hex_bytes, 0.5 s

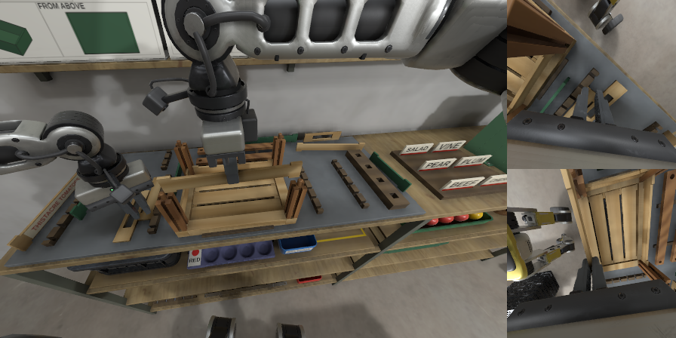R -38 220 210, 3 100 0, -14 0 99, 5. L -269 355 218, 1 100 -2, -82 0 -57, 13. Base. Camera 425, 0 70 71, 100 0 0

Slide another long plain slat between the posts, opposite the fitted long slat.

80E7FC8127EF807821FFF8058A187E7EC7BBC67ECA800800800
